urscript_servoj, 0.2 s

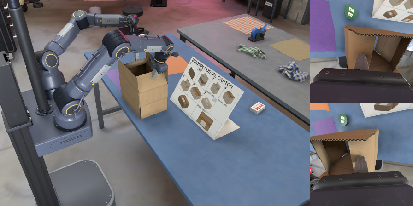R joints -3 40 5 74 -3 70 8, 550 -126 254, -6 34 -94, -1 -94 -34, 0. L joints 22 60 69 73 127 -83 -139, 551 77 254, -5 -34 -94, -1 -94 34, 0. Torso joints 569. Base. Camera -128 -1262 1083, 41 68 -61, 86 -51 1
servoj([-0.0494, 0.6952, 0.0822, 1.2868, -0.0521, 1.2203, 0.1406]) # right
rq_move(255) # right
servoj([0.3898, 1.0518, 1.2014, 1.2753, 2.2107, -1.4565, -2.4210]) # left
rq_move(255) # left
set_torso([0.569])
set_base([0.000, 0.000, 0.0000])

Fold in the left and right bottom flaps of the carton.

servoj([-0.0642, 0.7159, 0.0865, 1.3010, -0.0476, 1.1854, 0.1547]) # right
rq_move(245) # right
servoj([0.3748, 1.0756, 1.1926, 1.2863, 2.2003, -1.4236, -2.4013]) # left
rq_move(250) # left
